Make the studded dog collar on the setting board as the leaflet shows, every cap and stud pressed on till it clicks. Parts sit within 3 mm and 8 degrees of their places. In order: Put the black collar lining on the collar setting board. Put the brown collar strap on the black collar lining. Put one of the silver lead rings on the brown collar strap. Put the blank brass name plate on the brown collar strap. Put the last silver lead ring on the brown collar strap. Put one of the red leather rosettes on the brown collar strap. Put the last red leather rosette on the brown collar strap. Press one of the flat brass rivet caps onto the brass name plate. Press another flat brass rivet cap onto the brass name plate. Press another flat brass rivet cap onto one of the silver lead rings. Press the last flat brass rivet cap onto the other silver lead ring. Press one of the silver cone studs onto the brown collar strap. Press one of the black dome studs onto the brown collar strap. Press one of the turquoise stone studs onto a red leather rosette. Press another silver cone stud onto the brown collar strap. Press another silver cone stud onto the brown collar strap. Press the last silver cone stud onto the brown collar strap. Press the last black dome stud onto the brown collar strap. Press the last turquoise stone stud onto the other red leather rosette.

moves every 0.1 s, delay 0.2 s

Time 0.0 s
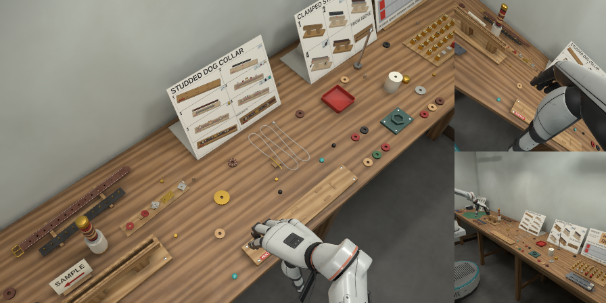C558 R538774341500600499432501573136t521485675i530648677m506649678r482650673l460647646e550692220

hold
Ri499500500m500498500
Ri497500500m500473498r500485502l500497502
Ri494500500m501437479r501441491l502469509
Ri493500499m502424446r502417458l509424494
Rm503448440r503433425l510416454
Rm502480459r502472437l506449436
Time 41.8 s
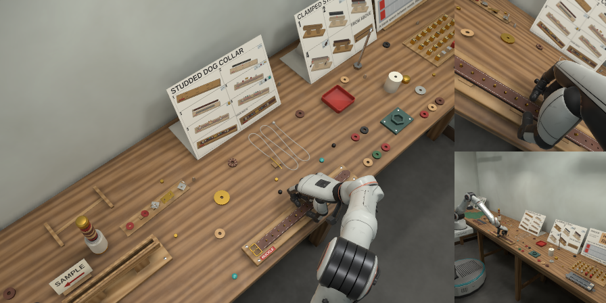C558 R570837407489599490431500572017t525539654i525590656m509564590r486561579l468559572e565712320

Rm500500509r500498505l501499504
Ri500499500m500499507r500496506l502497505
Rm500499506r500497505l502498504
R499498499l501498504
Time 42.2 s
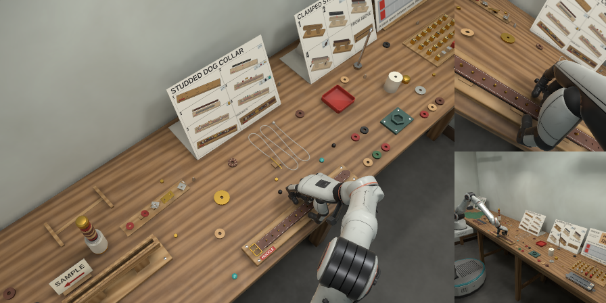C558 R570837407489599490431500572027t524534655i523602656m509563601r486558586l469557578e565712320

R499490499i500499500r500500503
R499481500r500501502l500500502
R495475501
R489476502r500501502l501501502
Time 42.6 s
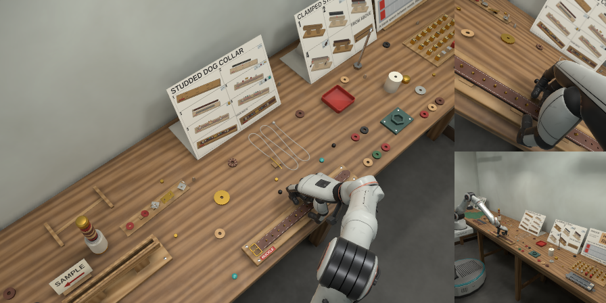C558 R570834407489599491431500572025t524534655i523599657m509562605r486555592l470554583e565710318

R478480504500498500500
R468486507501495500500r500501501l500501501
R456490510502494499500
R448492512502494499500
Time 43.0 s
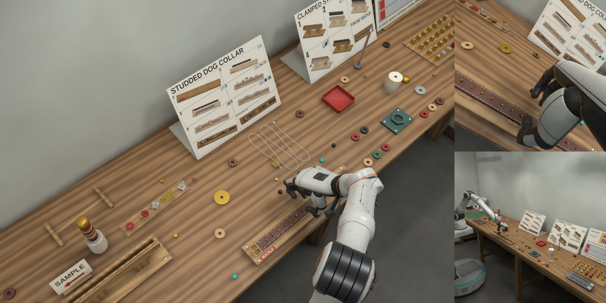C558 R563825409490599491429499571025t524534655i523599656m509562605r486557594l470555585e560707316

R445492512502494500500
R446493512503494500500
R446494512503494500500
R445495512503494501500
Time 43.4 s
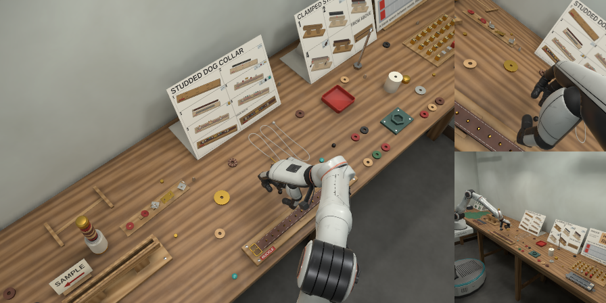C558 R541822414492599492423499564025t524534655i523599656m509562605r486557594l470556585e550705317

R444497513503493501500
R445499512503494500500
R445500513503494500500
R444502512503494501500
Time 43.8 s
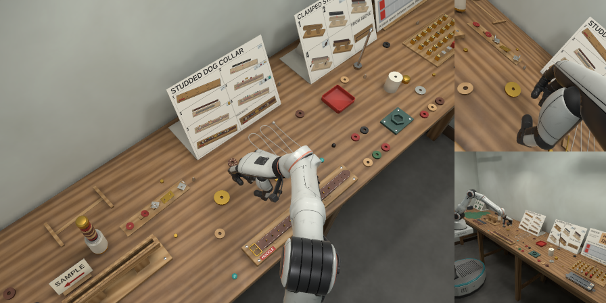C558 R514821421494600495417497555025t524534655i523599656m509562605r486557594l470556585e542707320

R446504512503494501500
R445505512503494501500
R446505513503494501500
R448506512503494502500
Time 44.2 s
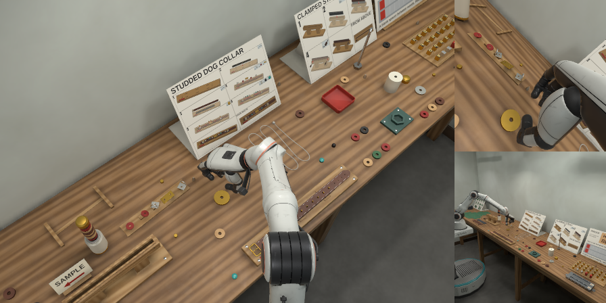C558 R493822426494600497412497548025t524534655i523599656m509562605r486557594l470556585e533712326

R453509511504494502500
R461512509503496501500
R476516505502498501500
R490518502
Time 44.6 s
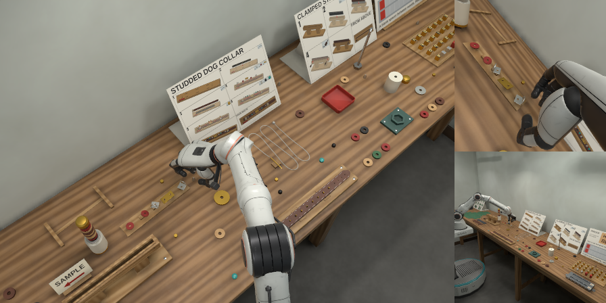C558 R471826431494600499408495539025t524534655i523599656m509562605r486557594l470556585e524720333

R499512501
hold
hold
hold
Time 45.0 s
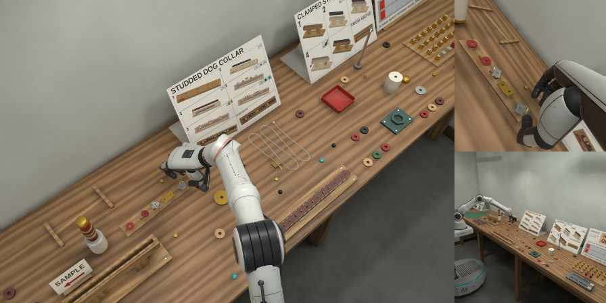C558 R467832432494600500408494538025t524534655i523599656m509562605r486557594l470556585e523722335

hold
hold
R501499499
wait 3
R498503494502500500500t500501500i500499500
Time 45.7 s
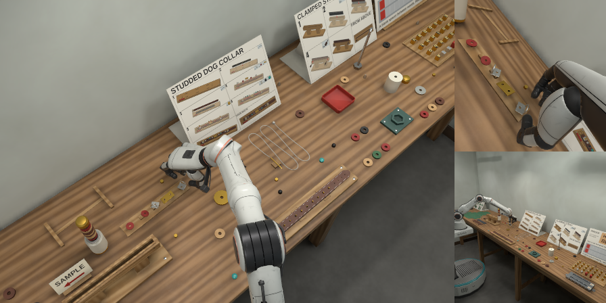C558 R467832432493600500408494538025t524534655i523599656m509562605r486557594l470556585e523722335

R496506491503499500500t500504499i501496499m500500499r500500498l501500498
R496509492t500503500i500498500m499500500r499500500l501500500
R498510496t500503499i500498499r500500499l501500500
R499512498t501506498i501494498m500500497r500501497l500501497
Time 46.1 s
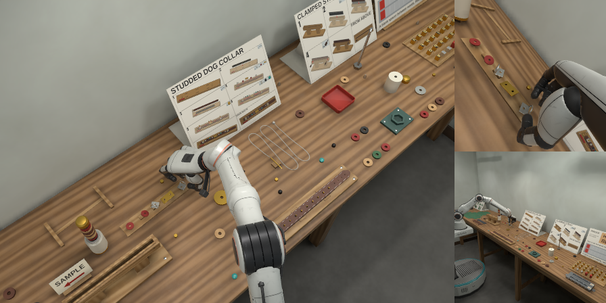C558 R466835430493600503407493537021t524537654i524596656m509562605r486557593l470556584e522721334

R499510499t500499500i500499500m500500501r500500501l500499500
R499505499t500502500i500497500m500500499r500500499l500500499
Rt500497502i500502502m500500502r500500502l500500502
hold
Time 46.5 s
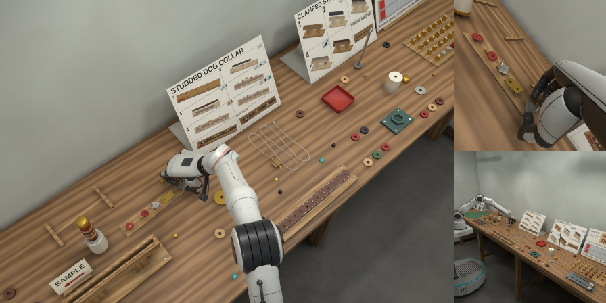C558 R465839430493600503407493537017t524539654i524594656m509562604r486557593l470555583e522723335

hold
Rt500504500i500497500
Rt500507500i500494500
R500499500
Ri500494500
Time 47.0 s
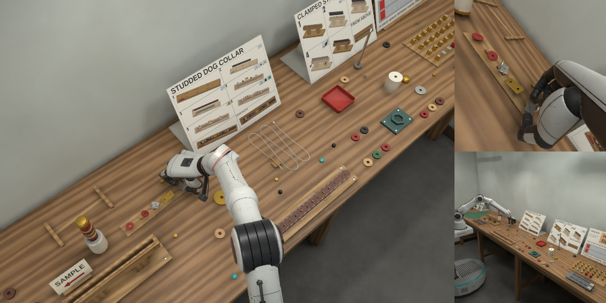C558 R465839430493600503407493537014t524542655i524592657m509562605r486557594l469556584e522723335

Ri501494500
Rt500501500i501494500
Rt500502500i500499499
Rt500500499i500498498
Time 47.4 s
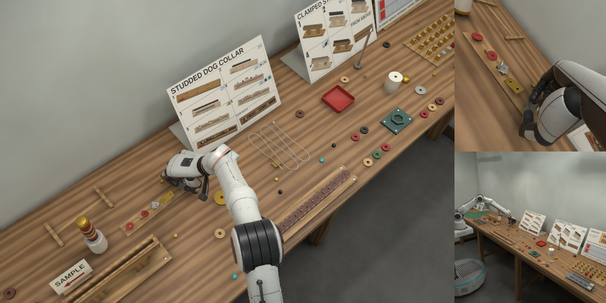C558 R465839430493600503407493537008t524544655i525586658m509562605r486557594l469556584e522723335

Rt500502498i500496497m500500497r500500497l501500497
Ri501496498m500500495r500500496
Rt501504499i501495499r500500496l501501496
Rm500500495r500500496l501501496
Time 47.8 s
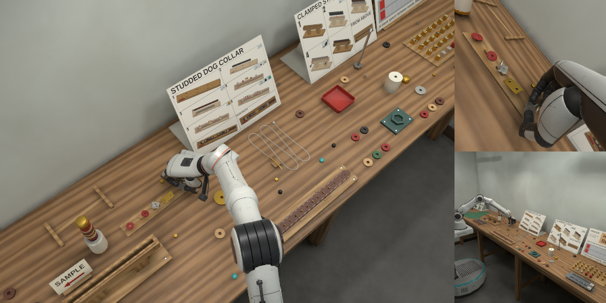C558 R465839430493600503407493537008t524545654i525585656m509562601r486557590l470556582e522723335

Rt501505498i501494498m500500496r500500496
Rt500504499i501496499m500500496r500501496l500501497
Rm500501497r500501497l500501497
Ri500496498r500502498
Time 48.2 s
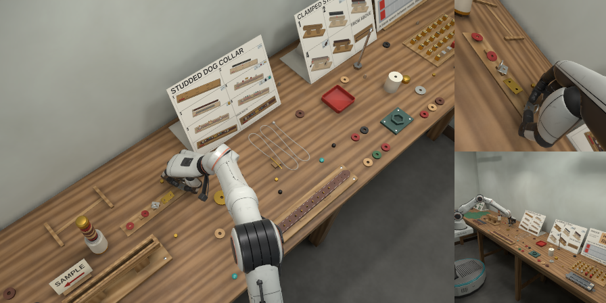C558 R465839430493600503407492537007t525545654i526585657m509562596r486558586l470557578e522723335

hold
hold
R500491499
R501482499
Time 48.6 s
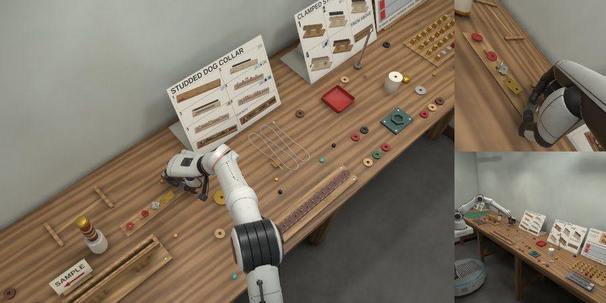C558 R465839430493600503407492537008t525545655i525585657m509563595r486559584l470558576e522723335

R502475499m500500501l500500501
R505475498
R511476499500501500500
R518480499
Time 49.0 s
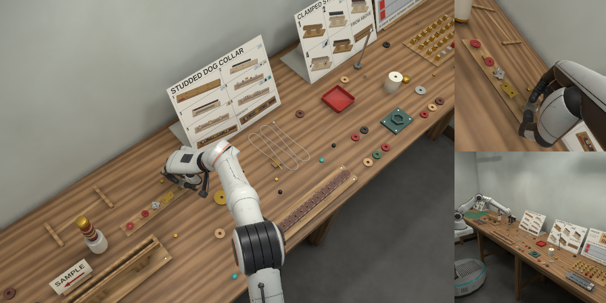C558 R466830430493600503408492537008t525545655i525585657m509563595r486559584l469558576e523719332

R529485499499503500500
R540489499499505500500
R548491498500505500500
R553492498500505500500
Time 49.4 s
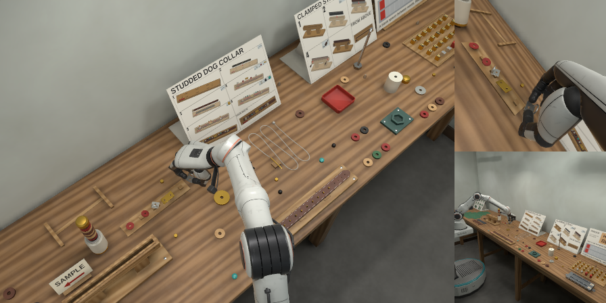C558 R478824430493600503409492542008t525545655i525585657m509563595r486559584l469558577e528714328

R553493499499505500500
R553494499499505499500
R553494499499505499500
R554495498499505500500
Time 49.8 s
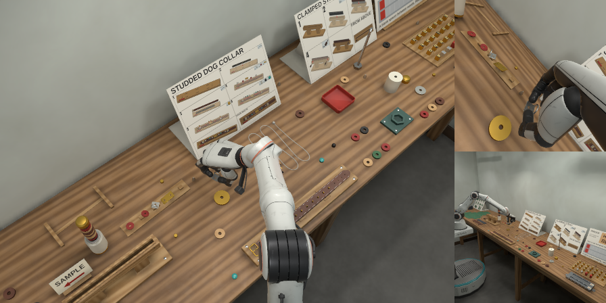C558 R501821430493600504413492548008t525545655i525585657m509563595r486559584l469558577e537710325

R554496498499505500500
R554497498500505499500
R554498499500505499500
R553499499499505499500
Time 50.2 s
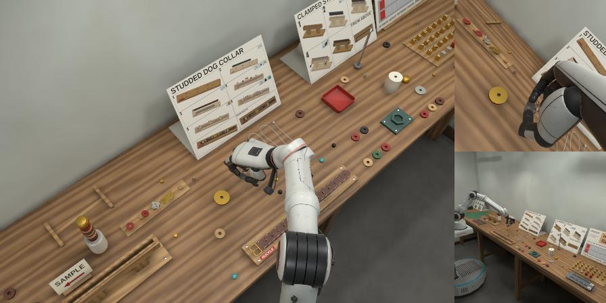C558 R524819430493600505417491555008t525545655i525585657m509563595r486559584l469558577e546709323

R554500499499505499500
R553502498500505500500
R553504498500505500500
R553504499500505499500
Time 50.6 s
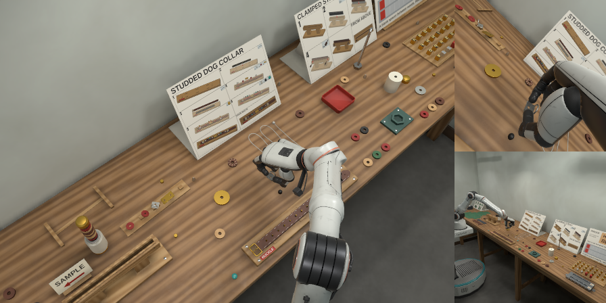C558 R547820430492600505422491561008t525545655i525585657m509563595r486559584l469558577e555711323

R552505499499505499500
R552506498500505500500
R552506498500505500500
R552505498500505499500
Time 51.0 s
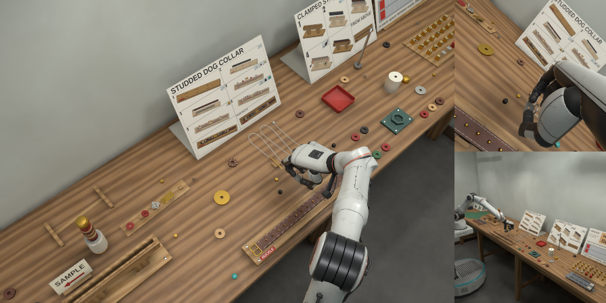C558 R571822429492600505426491567008t525545655i525585657m509563595r486559584l469558577e565715324

R549506499500505499500
R543507499500505499500
R528512499
R513515499
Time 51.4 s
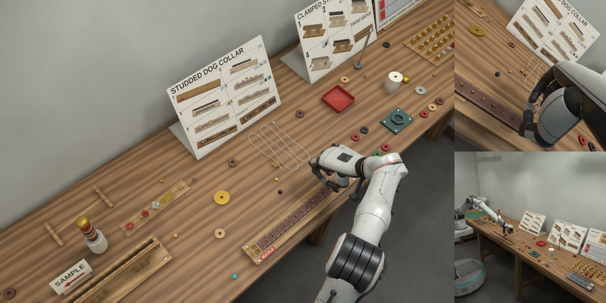C558 R592825429493600505432491572008t525545655i525585657m509563595r486559584l469558577e574722325

R502510499
R499502500
hold
hold
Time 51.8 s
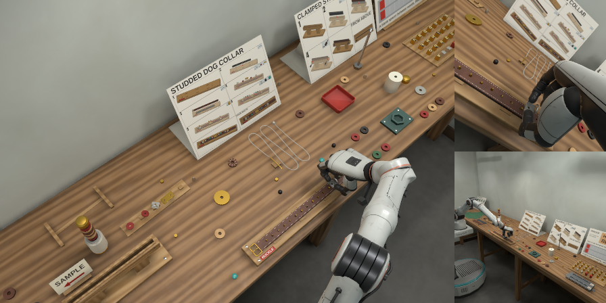C558 R596830429493600505432491573008t525545655i525585657m509563595r486559584l469558577e576725326

hold
hold
R499499499
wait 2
R496504495500499500500
R494509492500498500500
R495508495
